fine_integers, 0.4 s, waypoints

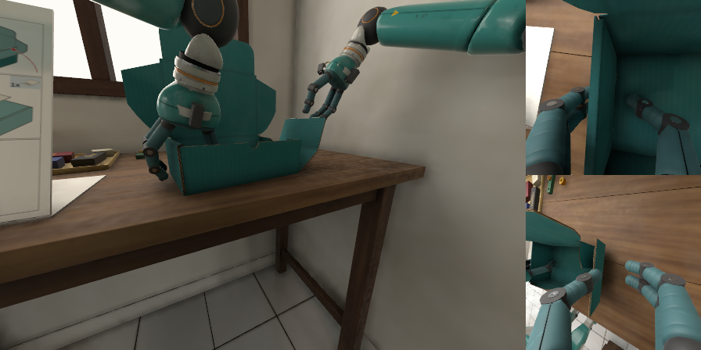R 629 -324 137, 23 50 -83, 39 -83 -40, 33, tips 0 -26 145, 12 25 146, -12 25 146. L 523 18 25, 34 28 -90, 27 -94 -19, 38, tips 0 27 145, 12 -28 147, -12 -28 147. Base. Head -18 16. Camera 176 -29 103, 91 -30 -27, -31 -95 0
62945,-32353,13704,-25842,-4504,-4479,3342,0,-2589,14542,1152,2460,14638,-1151,2465,14617,52251,1794,2465,-28254,-3452,-5538,3821,0,2730,14453,1152,-2800,14685,-1151,-2802,14703,0,0,0,-3162,2791

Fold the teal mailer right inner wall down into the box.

64425,-32937,7860,-24637,-4700,-4223,3370,0,-2559,14484,1151,2525,14628,-1151,2462,14555,52308,1896,1096,-28090,-3193,-5313,5930,0,4814,14761,1152,-2777,14685,-1151,-2868,14706,6,3,-5,-3162,2791
